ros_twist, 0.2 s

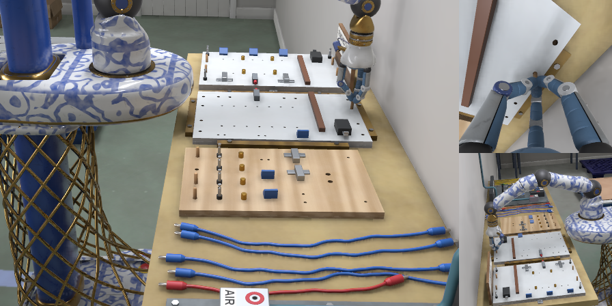R 655 94 53, 0 0 -100, 100 -1 0, 0, tips 0 -4 144, 6 6 148, -6 6 148. Base. Camera 302 -1434 681, 1 88 -47, 100 0 2

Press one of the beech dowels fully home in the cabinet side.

twist: {linear: {x: 0.010, y: -0.002, z: 0.083}, angular: {x: 0.00, y: 0.00, z: 0.00}}
gripper: {position: 0.004}
thumb: {thumb_x: 0.000, thumb_y: -0.067, thumb_z: 0.012}
index: {index_x: 0.068, index_y: 0.039, index_z: 0.019}
middle: {middle_x: -0.074, middle_y: 0.043, middle_z: 0.019}
cmd_vel: {linear: {x: 0.000, y: 0.000}, angular: {z: 0.00}}
